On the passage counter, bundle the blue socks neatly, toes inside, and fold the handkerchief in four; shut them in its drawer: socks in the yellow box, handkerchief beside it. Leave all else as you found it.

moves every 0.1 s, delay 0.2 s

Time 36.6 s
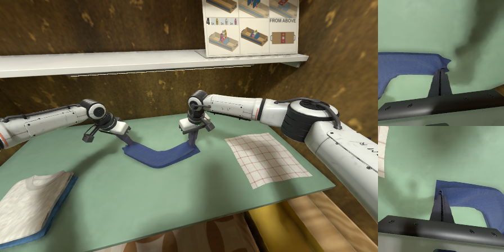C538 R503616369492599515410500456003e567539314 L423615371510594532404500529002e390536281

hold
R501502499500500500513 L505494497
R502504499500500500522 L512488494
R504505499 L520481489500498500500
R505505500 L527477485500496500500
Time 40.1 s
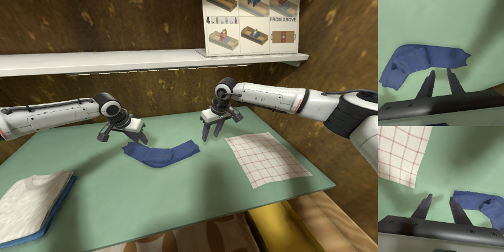C538 R525603367492598516410500456057e587533308 L438607366510594533404501527038e392529283

L467515513501505501500
L480513509
L492507506
hold
L500500500
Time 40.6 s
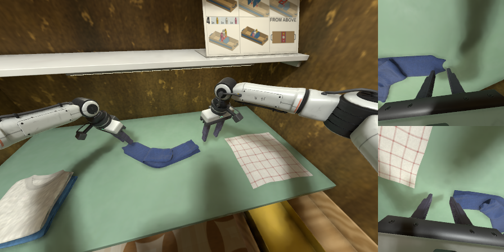C538 R525604367492598516410500456057e587532308 L419614373514594532408500539038e388536281

hold
L499501500
L499506500499500499500
L499512500498500497500
L500513500
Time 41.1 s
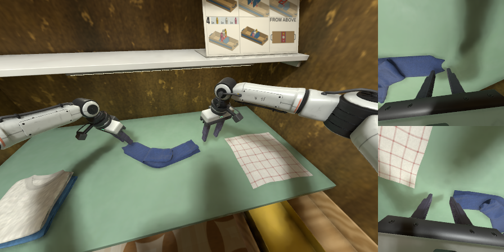C538 R525604367492598516410500456057e587532308 L418614373513594532408500539038e389537281

L500510500499500499489
L501505499
L503503498500500500478
L503503498
L503503497500500500465
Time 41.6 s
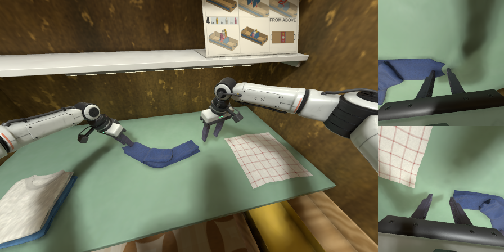C538 R525603367492598516410500456057e587532308 L419619373516594530408503539038e390540282

L502503498
L503503498
L504503497e501496502
L504503497
hold
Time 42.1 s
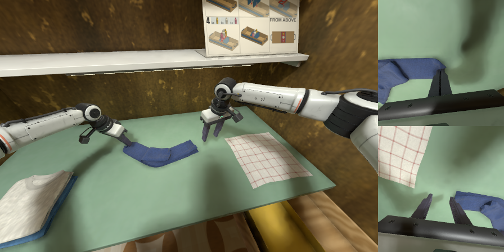C538 R525604367492598516410500456057e587532308 L421619372516594531408503539002e389540281

hold
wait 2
R509501498499502500519 L503498497
R519502494498504499538 L507491495
R534504489496506499500 L513480494500499501500
R546505485495508499540 L518471491
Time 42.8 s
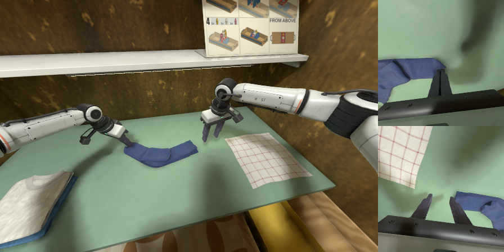C538 R526604367493599515410500457057e588533308 L422619371516594530408503539002e389539281

R554506482494509498540 L523471488499496500500
R556507482494510497533 L527475486499493500500
R556507482494510498500 L531480484500490501500
R555508483494509498500 L534485483500487501500e507482504
R550511487495508498500 L535492485500485501500e514485510
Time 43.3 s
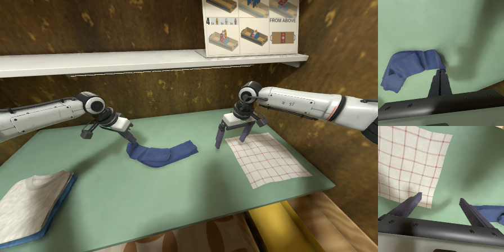C538 R551607358497600507404500472128e604533299 L432606365513594531406503533002e387531280

R542515493497506498500 L535499489500485501500e520489514
R529514498498503499500 L536507494499485500500
R517511500 L536513497499485500500
R508506502 L533518499500487501500
L527521500501491501519
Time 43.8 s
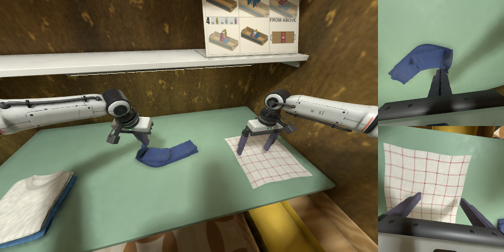C538 R575613352500600500401500484128e615535289 L452602358503594533400500507002e396524285

L521521500501495500500
R499500500 L516521499500498499522
L511516500
L509511500
L507505500
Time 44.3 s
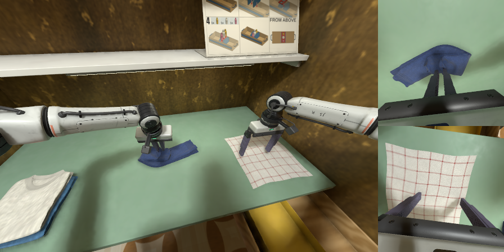C538 R578615352500600499401500484128e615536289 L466613358497594533400499492024e409529293

L506502500
L507500500
L510499500e509496503
L513495500
L513489500500501500518
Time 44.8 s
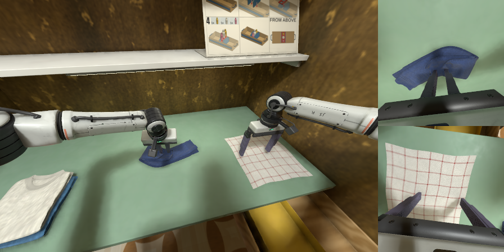C538 R578615352500600499401500484128e615536289 L470616358497594533400500492024e413532294

L505481499499503500500
L492476499497507500534
L475479497494514500500
L463485496492519501500
L458493497492518501500
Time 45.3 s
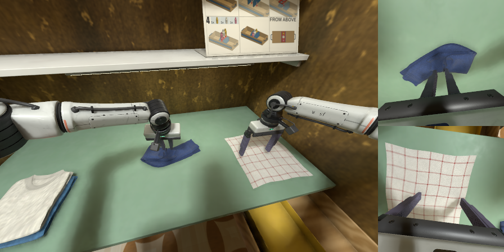C538 R577614352500600499401500484128e615536289 L473608357498595532400499497034e414527294

L459500499494514500500e476501488
L469506501496508500500
L481507502499504501500
L492505501
L498501501500500500500
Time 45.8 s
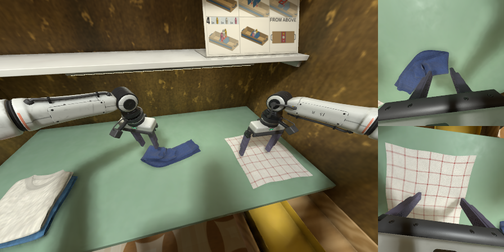C538 R578614352500600499401500484128e615536289 L453605357505598520403500525058e400527288

hold
hold
R500502499 L501508500
R501504499 L503517500
R501505499 L503522500500501500500
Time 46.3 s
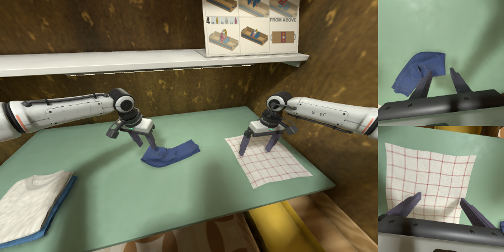C538 R578615352500600499401500484128e615536289 L450607357505598520403500526058e399528288

R501505500 L503522501
R500503500501499500500 L501517500
R500501500 L500510500501500500484
R501500499500500500500 L502505499
L504502499500500500467
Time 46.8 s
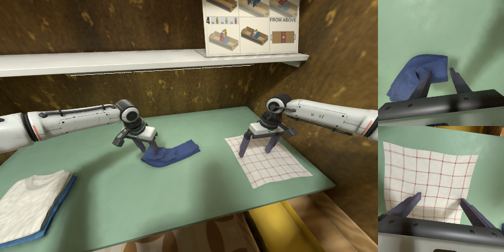C538 R578617352500600500401500484128e615537288 L452617357505598519404500527058e400533289

R500500500 L506502499
L505502499500500500490
L506501498500500500490
L507502497500500500490
R500500501 L507502498500500501490
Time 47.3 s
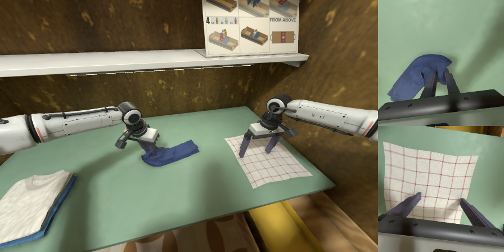C538 R578617352500600500401500484128e616537288 L454618357506598520404500527025e401534289

L507502498
L505501499499500500490
L500502499499500500493
L500502499500500500490
L500501500500500500490
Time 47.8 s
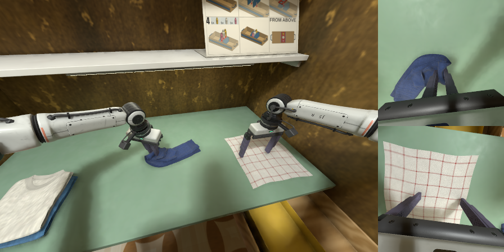C538 R578617352500600500401500484128e615537288 L457618356505598520404500527019e403534290

L500502500500500500490
L500502500500500500494
L499502500500500500495
L499502500500500500495
hold
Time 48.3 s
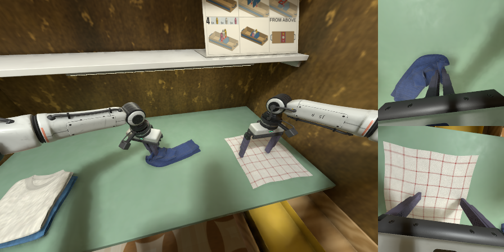C538 R578617352500600500401500484128e615537288 L457618356506598520404500527009e403534290

hold
hold
L495500497e498494499
L491498495e493493496
L483497490
L476496486
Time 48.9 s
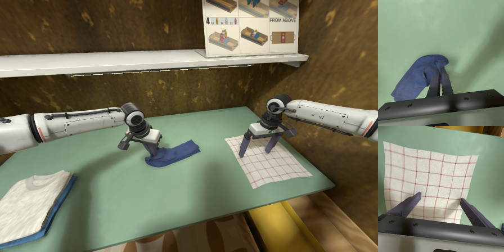C538 R578617352500600500401500484128e615537288 L456618355506598520404500527006e402533289

L470495483
L466498481
L465500480
L465500480e474495475
L464499480499500501500
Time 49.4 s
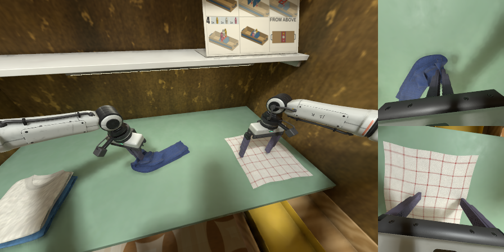C538 R578616352500600500401500484128e615537288 L440616347506598520404500527006e389531281

L464499480
L464500479
L465500480
L466500481
L469500482
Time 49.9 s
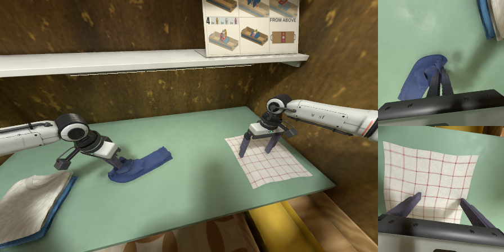C538 R578617352500600500401500484128e615537288 L421616336505598520404500527006e375531266

L476500486
L485500491
L493500496
hold
hold
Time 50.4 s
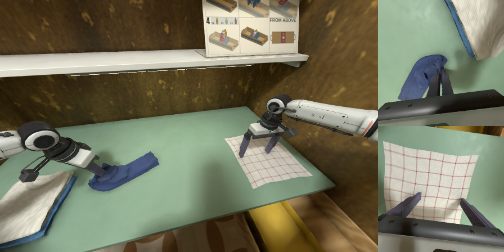C538 R578617352500600500401500484128e615537288 L407616328505598520404500527006e367532252

hold
R500502500 L505494502500497500500e502494504
R500505500 L511487504500493500500
R500508499 L519479507500489500500
R498508499500500501500 L526474508500485500500
R494505498 L532474510500480500500
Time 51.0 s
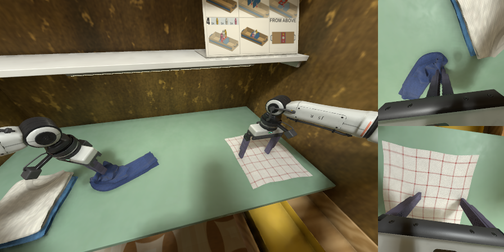C538 R578618352500600500401500484128e615537288 L411612329504598520402500520006e368530254

R490503497 L536478511500477500500
R484501495 L538484513500476500500e525487534
R478501492 L538491516500475500500e530488536
R474501491 L537500519500475500500e535493537
R472501490 L535507521500476499500
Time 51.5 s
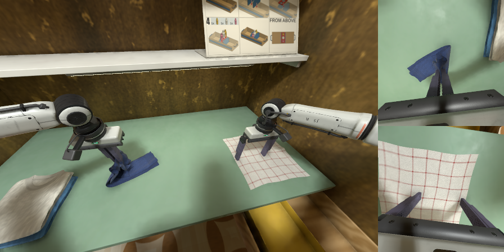C538 R572620350500600500401500484128e615538289 L430600335495598520402499480006e377524268

R470501490 L531514520500480499500
R470501490e489499510 L527518518501485500528
R471501490e489498510 L521522515501491500500
R471501490500499500500 L517522513501496499500
R470501489 L513519510
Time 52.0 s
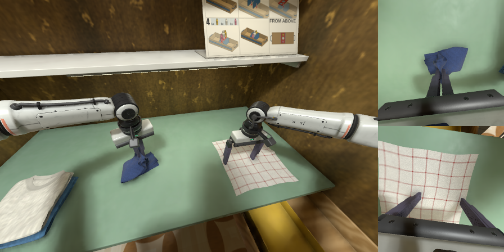C538 R556621345500600500401500484128e610539293 L447607345488598517416499446006e397525286

R470501490 L510512508
R471501490 L507507505
R471501489 L506502504
R471501489 L505496504
R471501490 L505490502
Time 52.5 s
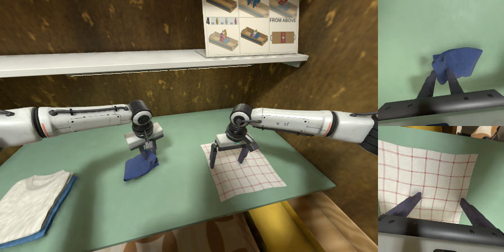C538 R540620340500600500401500483128e603538299 L453614350489598517417500444034e405530291

R470501491 L505482498
R470501490500499500500 L505478490499500500500
R471501490 L503481474497500499500e489486493
R471500490 L502486460496500497500e482487489
R470500490e477499510 L501492449495500497500e476491485
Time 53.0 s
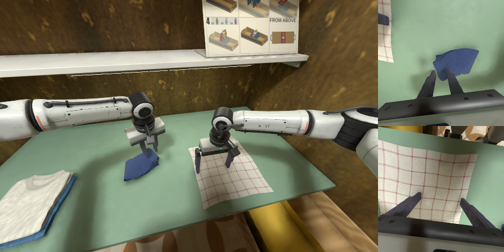C538 R523620334500600500402500482128e593540306 L456606347489598516417500444034e406527291

R470500490e476499509 L501495443495500497500e476494484
R471500491e476500508 L501496442495500497500e475497483
R471501491 L501497441494499496500e478497483
R472501491500499500500 L501497442494500496500
R475500491 L502497445495501497503
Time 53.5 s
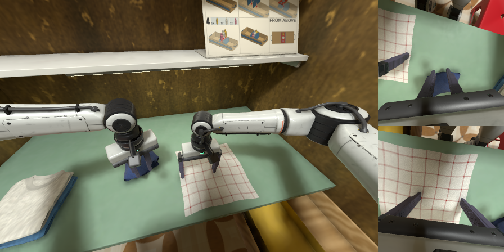C538 R507620329500600500402500482128e580540311 L456602318495599509417500444034e393522283

R481499493 L505498452495501498500
R487497496500500501475 L508499462495502498504
R492491501 L513500475497505498500
R493486506501500500460 L517502486498507499500
R489484514502500500460 L519503492499507500500
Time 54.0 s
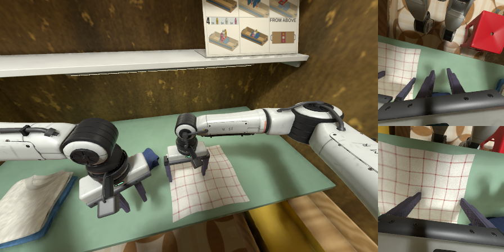C538 R496619326500600500402499482128e570540313 L458600293500600501415500447038e386521277

R482485522503500501460 L520504496499507500500
R474488532505500501460 L520504497500508500500e518498514
R468493539506500501460 L520503497500508500503
R466497540506500501477 L521503498500508499500
R469500537506500501500 L521504498500508499504
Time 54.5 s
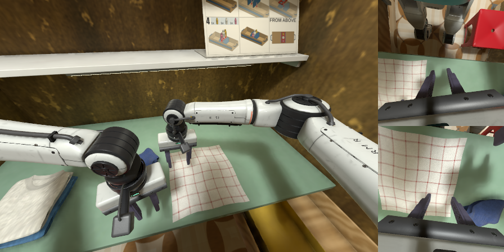C538 R486612338499600506402500482055e561537314 L469602289500600500409500460038e394521284

R476504529505499501500 L520504497500507500500
R484508520504500501500 L520503497500507500500
R492507510 L520504498500508499500
R497504504 L519507500500507499500
L514513504500505500500
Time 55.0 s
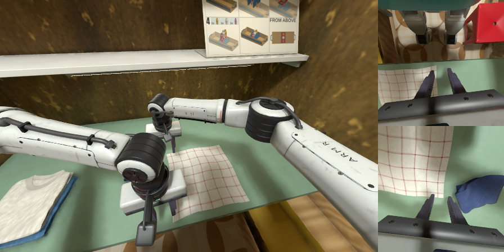C538 R474613354498599513402500482043e543538313 L480604287500600500404500473042e406522290

L508520509500504500500
L503521510
L500518509
L499510506
hold
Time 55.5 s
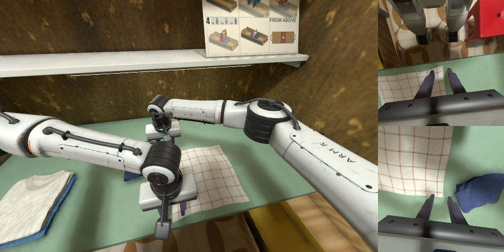C538 R473614354498599514402500482043e542539313 L486613291500600500402500481042e413528294

hold
hold
R502505501500500500492 L501504498500501500493e502499501
R504510501 L502509497500502499500e504501501
R505513501 L502512497e503504501
R503513501 L501512497e503507501
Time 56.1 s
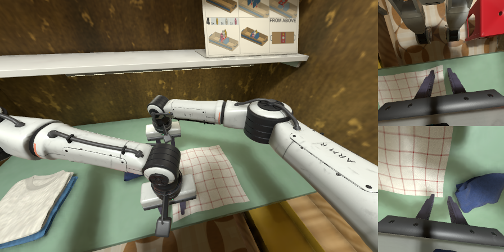C538 R474615354498599514402500482043e543539313 L486616291500600500402500481042e413530294

R501510501 L501510499e503506501
R501507500500500499491 L500507500501500500490e500506500
R502503500 L501503500e501503501
R503503500500501500490 L501502500500500501490
R504503501 L503503501
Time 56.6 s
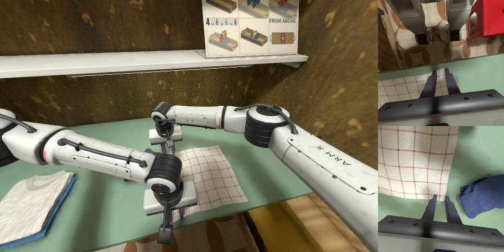C538 R475620355498599514402501482026e543541313 L487620291501600501402502483025e414531295

R505503500500500500492 L504503500499500500492
R505503501500499500492 L505503501499500500492
R504503501500500500495 L504503501500500500495
R505503502 L504503500
R505503502 L504503500
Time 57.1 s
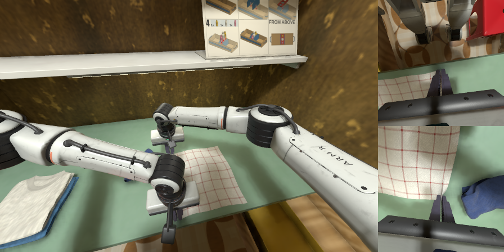C538 R477621355498599514402501482005e545542313 L488622291501600501402501483005e416533295

R504503501
hold
L501503500
hold
L501502500499500500514
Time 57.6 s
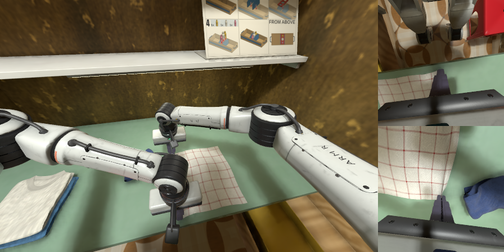C538 R478621356498599514402500483002e547542314 L490621291501600501402501483000e417533296

L500496500
L500490500500500500537
L499487500
L499488500500500500525
L500491501
L500494500
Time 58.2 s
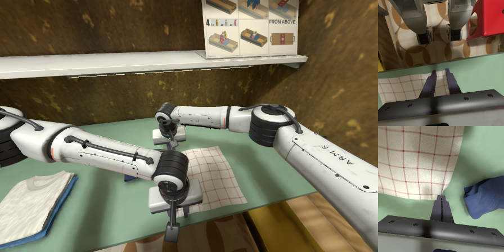C538 R478621355498599514402500483002e547542314 L489618291501600501402501483037e417532295

L500497500
hold
hold
hold
L496502502500500500491
L492504503499500500500
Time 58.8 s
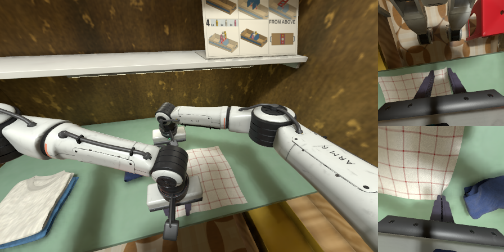C538 R478621355498599514402500483002e547542314 L489615291501600501402501483043e416530295

L492507503
L495510502
L497511501
L499511501
L500510501
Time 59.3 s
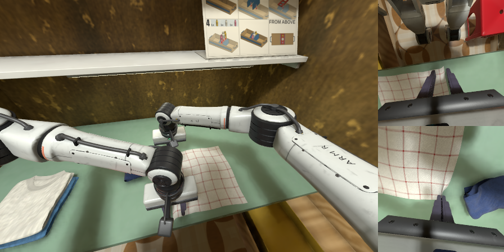C538 R478621355498599514402500483002e547542314 L487618292501600500402501483034e414532294

L500507500500501500491
L501504501
L502503501500500500480
L504503501
L504503501500500500466
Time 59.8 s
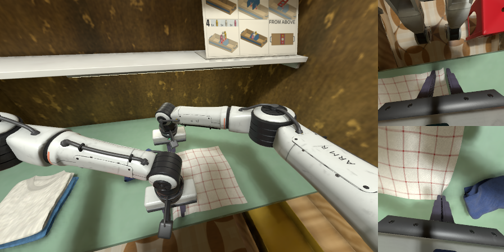C538 R478621356498599514402501483002e547542314 L487622293501600500401501483034e414534295

L504503501
L504503501
L504503500
L504503500
hold
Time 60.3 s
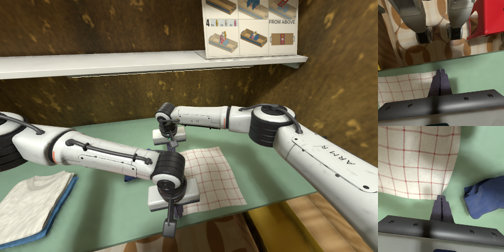C538 R478621356498599514402500483002e547542314 L489622293501600500401501483002e415534295

hold
hold
R505497501 L505497501500500499500
R511490502 L510491502500500497500
R517478504 L517480503500499495500
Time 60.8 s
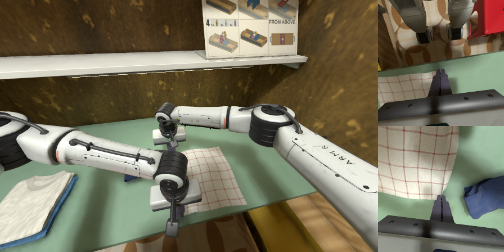C538 R479621355498599514402501483002e547542314 L490621293501600500401501483002e417534296

R522470505499500500500 L522472504501499494500e505486501
R527469506 L527470505502500492500
R532470507 L531471505502500489500
R535472507 L534474506502500487500
R538477507 L537478507503500486500
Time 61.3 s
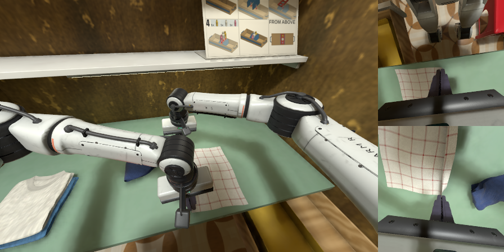C538 R491608358498599514402500482002e557536315 L501609295513599502402513483002e418530296

R539490507 L538490507503500486500
R539505507 L538503508502500486500e508515503
R539517508 L538514508502500487500
R537524508 L535521507503500488500
R532526506 L530522505503500490500
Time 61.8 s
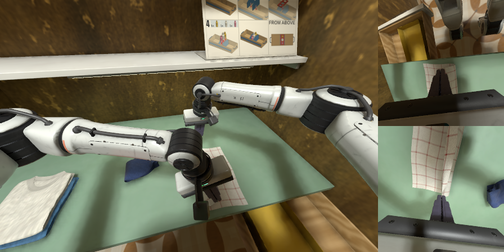C538 R512603361498599514402500482002e575532312 L522604298537593506409538484002e421534297

R526523505500500499500 L524520504502500492500
R521522504 L519520503501500495500
R518520504500500500520 L517519503501499496520e510514500
R516517503 L515515503
R514513503 L512509503500500498500
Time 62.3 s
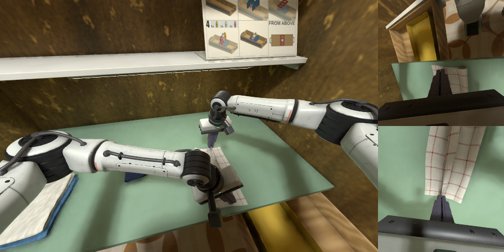C538 R527616364499599513402501482002e586538309 L536615301550586508415551485002e427546297

R510508502 L509503502
R507504501 L506500501
R506501501 L507499500
R507499502 L508499501
R511498503 L512498503
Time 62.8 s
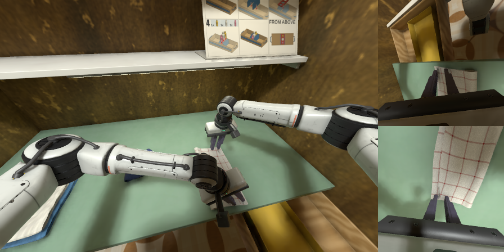C538 R533620365498599513402501482022e590540307 L542618301553585508417553485022e432549297

R515495503500501500503 L515496504501501500503
R515487501500503500500 L511491505503503500500
R512479497500506500507 L502487507506506500508
R508482490499515501500 L488489511511514500500
R505489484498524501511 L477492516516521500511e475485501
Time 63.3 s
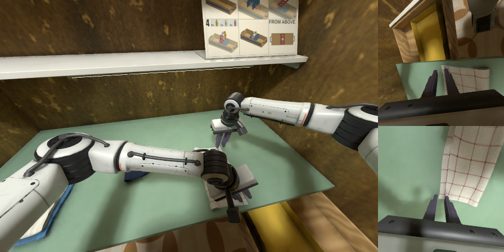C538 R540616366499599513401500486022e594539305 L548615303553584509416554489022e438548297

R503495480497529501500e506494497 L471495518519524500500
R502497478497531502504e507495496 L470496518519525500505
R502497478497532502500 L469497517519525501500
R502499478497532502504 L469497517520525501504
R502499478497532502500 L470497518520525500500
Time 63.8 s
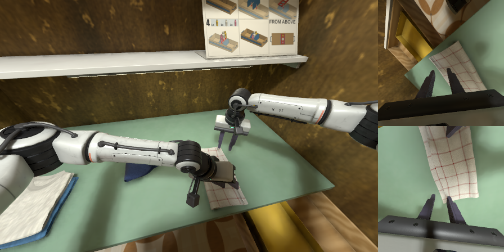C538 R542611356501599510406498534038e599535302 L535611313558580513423549540039e424541297

R501499477497532502505 L470497517520526500504
R502498477497532501500 L470497517520526501500
R502498478497532501503 L470497517520525501503
R501498478497532502500 L472497517520525500500
R498500479498530502500 L477499516519523500500
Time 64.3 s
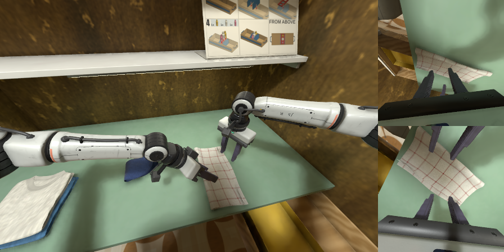C538 R543610343502600504443498582050e603536299 L518609322565575513454525585050e407539292

R490505482498523501500 L496505514514517501500
R481511485498516501500 L514511511508511501500
R479513490499508501500e489503508 L522512507504505500500
R482510495 L520509505
R489505498 L511505502
